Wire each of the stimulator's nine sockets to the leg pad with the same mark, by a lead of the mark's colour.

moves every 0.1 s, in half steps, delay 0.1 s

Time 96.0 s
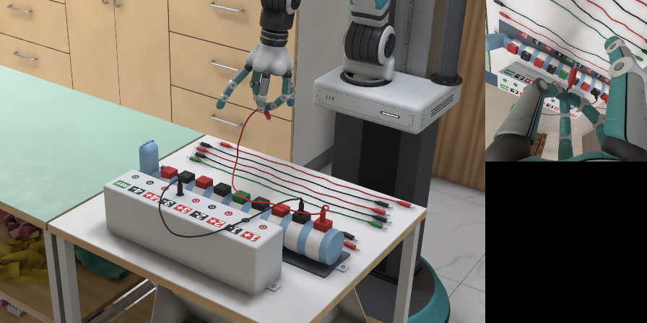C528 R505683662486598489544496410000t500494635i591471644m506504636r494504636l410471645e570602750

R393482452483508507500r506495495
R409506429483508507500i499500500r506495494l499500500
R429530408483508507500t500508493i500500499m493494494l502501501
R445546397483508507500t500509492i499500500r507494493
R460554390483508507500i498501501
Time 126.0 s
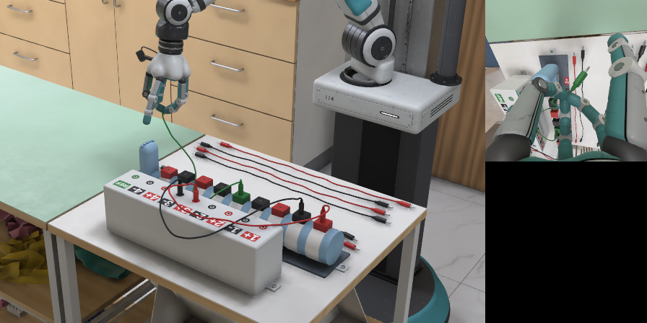C528 R450701700488598484599510487000t500492636i596469642m505505637r494505636l404469642e545610754

R436398459482526505500
R435396457482524505500i502499499r505497496l498499499
R438398455482524505500
R440404451481526503500i501499499
R445430440478526503500
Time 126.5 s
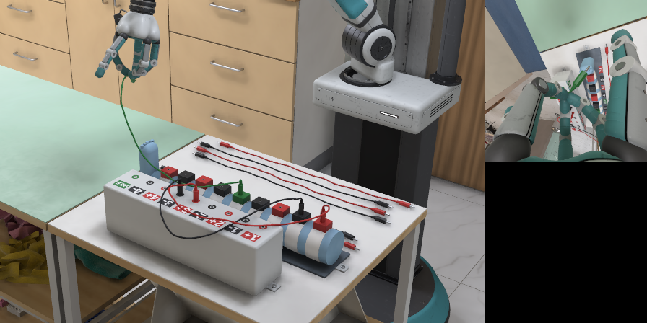C528 R432674687480594472592509462000t500492636i599468640m505505637r494505636l401468640e536617750

R450464430476528504500
R465508413475530502500m495496496
R485540402471532500500i501500500
R509558400468532500500
R534562404468530500500
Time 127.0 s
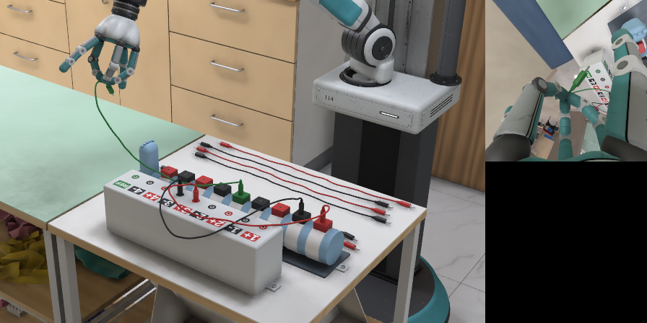C528 R424677663469585457577496437000t500492636i600467640m505505637r494505636l401468640e531625742

R551568415471526500500l499500499
R552580431476522500500
R537592455483516500500
R520596479490508499500
R508578494
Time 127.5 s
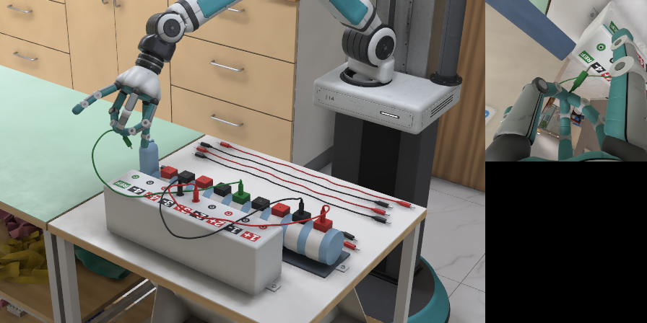C528 R434700646461576448565482426000t500492636i599468640m505505637r494505635l400468639e537623737

R503550501
R501524502
R502512503
R501504502
R501500502
